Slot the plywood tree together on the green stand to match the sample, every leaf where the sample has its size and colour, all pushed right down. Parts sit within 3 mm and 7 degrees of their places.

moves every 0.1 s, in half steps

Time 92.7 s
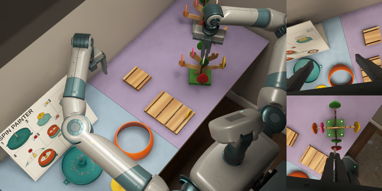C559 R563839503499600499597500476005e649793498 L435840467500600500574500567128e439791382

R590476601502480499500e528504490
R581516592502482499500
R565558574501484498500
R544580549502486501500
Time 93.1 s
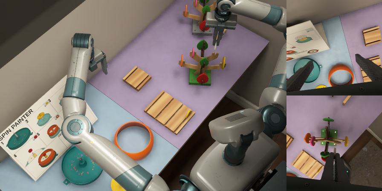C559 R575836517500600499599500486005e659795495 L435839467500600500574500567128e439790382

R525580527502490501500
R513558512502492501500
R506532502
hold
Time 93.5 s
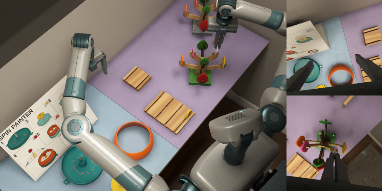C559 R579849522500600499600500492005e662800494 L435840467500600500574500567128e439791382

hold
hold
R504502499
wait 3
R504502499
hold
hold
R502504501
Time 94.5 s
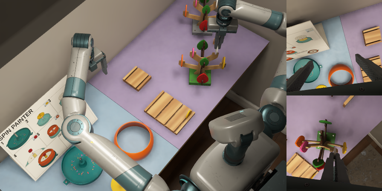C559 R579849522500600499600500492005e662800494 L435840467500600500574500567128e439790382

R502508501500502500500
R502512501
R502514499
R502514499502500501500
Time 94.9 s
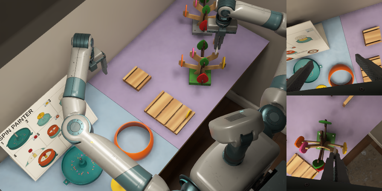C559 R579850522500600499600500491005e662800494 L435840467500600500574500567128e439790382

R504516499
R504516499
R504516501
R504516501
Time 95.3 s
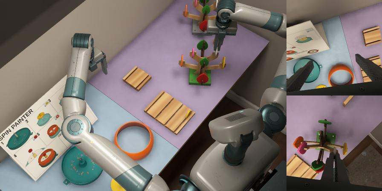C559 R579853522500600500600500492005e662801494 L435840467500600500574500567128e439790382

R502516499
R502516499
R502516499
R504516499
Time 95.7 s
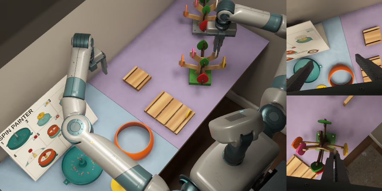C559 R579855522500600500600500492005e663802494 L435840467500600500574500567128e439790382

R504516499
R504516499
R504518499
R502514499
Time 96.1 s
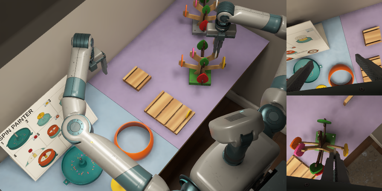C559 R579858522500600500600500492005e663803493 L435840467500600500574500567128e439790382

hold
hold
L505502497
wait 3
R504502499
hold
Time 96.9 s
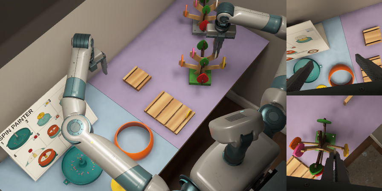C559 R579858522500600500600500492005e663803493 L435840467500600500574500567128e439791382

R504502501500500500517
hold
hold
R502502499
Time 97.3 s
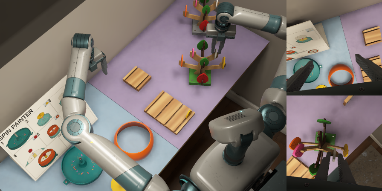C559 R579858522500600500600500492022e663803494 L435840467500600500574500567128e439791382

R502490499
R502470499
R501436496499502502500
R499404489499508502500
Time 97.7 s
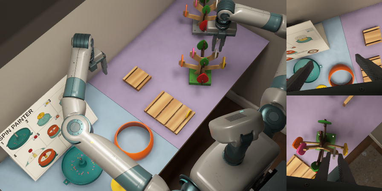C559 R579852522500600500600500491022e662802494 L435840467500600500574500567128e439791382

R490394472500512500500 L505500497
R475408446500516500500
R460448419498518499500e439464523
R451494399498522499500
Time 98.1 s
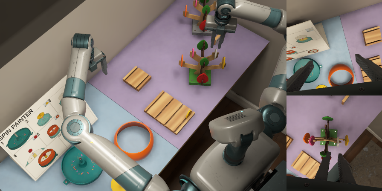C559 R574838513500600500598500482022e658796495 L435840467500600500574500567128e439791382

R447536392498524499500
R449564392498524499500
R451580395498526501500
R451588399498526501500
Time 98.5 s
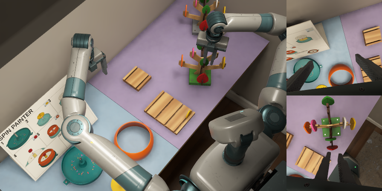C559 R565848495500600501595500468022e652796498 L435840467500600500574500567128e439791382

R453594402498526501500
R452596404498526501500e413520530
R453598406498526501500e412520529
R455598407499526502500e401528528
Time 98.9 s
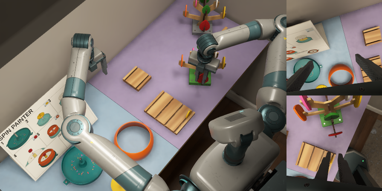C559 R556864480500600500589500454022e642798502 L435840467500600500574500567128e439790382

R457602409499524502500e396538527
R458604412499524502500
R462606419498522501500
R468606434498520501500
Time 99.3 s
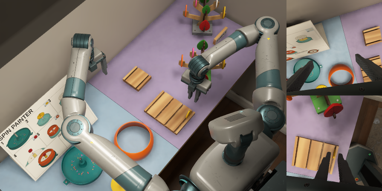C559 R549881466500600500581500442022e627805505 L435840467500600500574500567128e439791382

R479596452499516502500
R490580472499512502500
R498554485
R502530494499504502500
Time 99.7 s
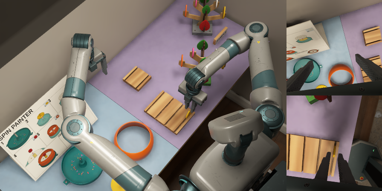C559 R547893461500600500577500437022e619813506 L435840467500600500574500567128e439791382

hold
hold
hold
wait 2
R502518499
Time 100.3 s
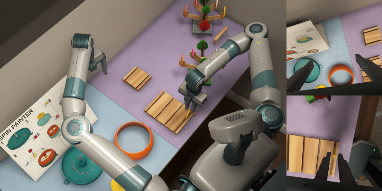C559 R547894461500600500577500436022e619815506 L435840467500600500574500567128e439791382

R501536496
R501548496
R502548499
R504534499
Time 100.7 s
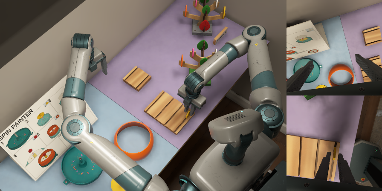C559 R546901461500600500577500436022e619818506 L435840467500600500574500567128e439791382

R504518499
hold
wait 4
R501502498
hold
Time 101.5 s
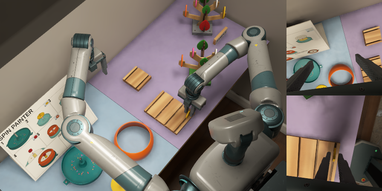C559 R546902461500600500577500436022e619820506 L435840467500600500574500567128e439791382

hold
hold
hold
R504502501500500500478
hold
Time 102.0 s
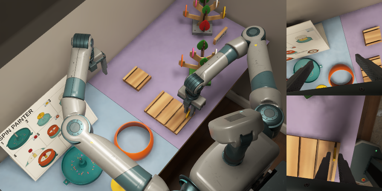C559 R546902461500600500577500436022e618820506 L435840467500600500574500567128e439791382

hold
R502502499
R502488499e481488500
R502466499
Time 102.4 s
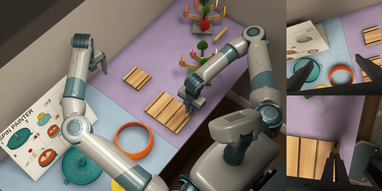C559 R546902461500600500577500436005e619819506 L435840467500600500574500567128e439791382

R502432501500504500500
R503400503500512500500
R506374506500520500500
R507362512500526500500
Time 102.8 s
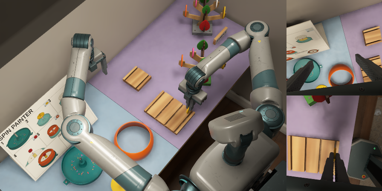C559 R546887461499600500574501432005e620810506 L435840467500600500574500567128e439790382

R509360524501530498500e509422497
R512362535499532498500e519424493
R516368551499534498500e528434492
R519376567498534499500e535444488
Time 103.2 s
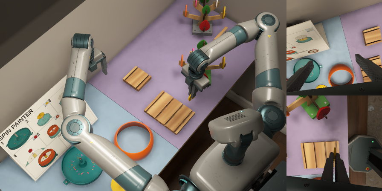C559 R548864467500600500560500420005e626797505 L435840467500600500574500567128e439791382

R525386583500536500500
R529398597500536500500
R533412611501536498500
R535426619501536498500
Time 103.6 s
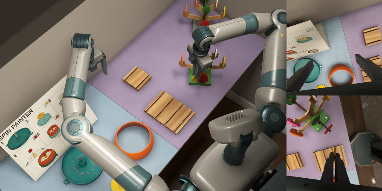C559 R552846482500600499543499410005e636791502 L435840467500600500574500567128e439791382

R537440626502536499500
R537452631502536499500
R540464636502536499500e502498499
R539476639502536499500e491496501
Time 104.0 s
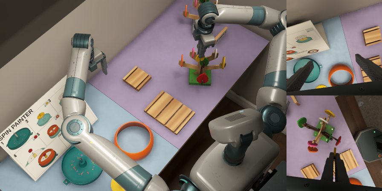C559 R557837503500600499523499403005e643790500 L435840467500600500574500567128e439791382

R540490642502534499500
R539506639504532499500
R538534629504530499500
R531562610504528499500
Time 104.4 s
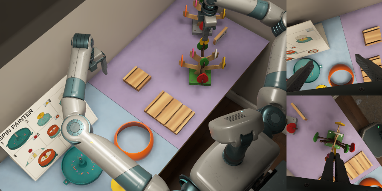C559 R563836526500600499504499400005e645791499 L435840467500600500574500567128e439791382

R523576580502522499500
R514576548502516501500
R508558521502510501500
R505534506
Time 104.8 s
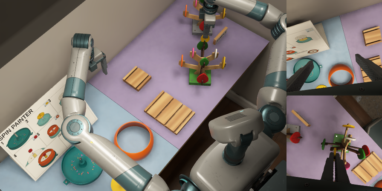C559 R566847537500600499493499400005e646796500 L435840467500600500574500567128e439791382

R504516501
hold
hold
hold
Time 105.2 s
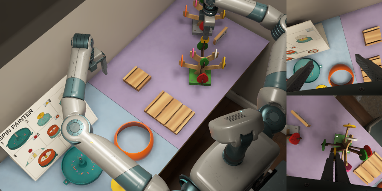C559 R566849537500600500492500400005e646797500 L435840467500600500574500567128e439791382

hold
R503506497
R503510497502500501500
R503514497
R502516499
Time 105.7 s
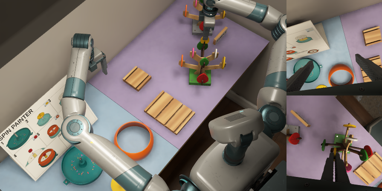C559 R566850537500600500492500400005e646797500 L435840467500600500574500567128e439791382

R502516499
R502516499
R504516499
R504516499
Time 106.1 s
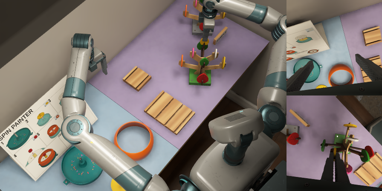C559 R566853537500600500492500400005e647798500 L435840467500600500574500567128e439791382

R504516499e470498510
R502516499
R502516499
R502516499
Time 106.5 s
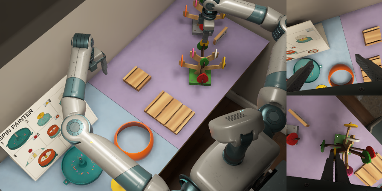C559 R566855537500600500492500400005e647798500 L435840467500600500574500567128e439790382

R504516499
R504516499
R504516499
R502516499
